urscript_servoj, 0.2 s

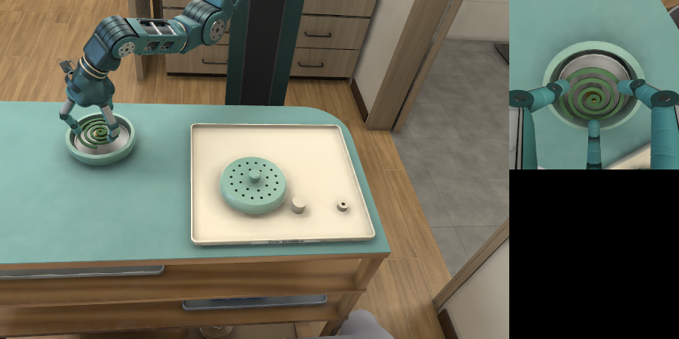R joints 33 44 68 -21 -78 -149, 544 -346 878, 0 0 -100, -40 92 0, 73, tips 0 -46 152, 38 22 152, -38 22 152. Torso joints 627. Base. Camera 1270 21 1609, -67 1 -74, -10 99 10
servoj([0.5725, 0.7706, 1.1902, -0.3719, -1.3635, -2.5945])
rq_move(128)
set_thumb([0.000, -0.046, 0.152])
set_index([0.038, 0.022, 0.152])
set_middle([-0.038, 0.022, 0.152])
set_torso([0.627])
set_base([0.000, 0.000, 0.0000])

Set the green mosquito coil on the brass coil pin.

servoj([0.5728, 0.7703, 1.1911, -0.3714, -1.3643, -2.5947])
rq_move(123)
set_thumb([0.000, -0.051, 0.152])
set_index([0.042, 0.024, 0.152])
set_middle([-0.042, 0.024, 0.152])
set_base([0.000, 0.000, 0.0004])
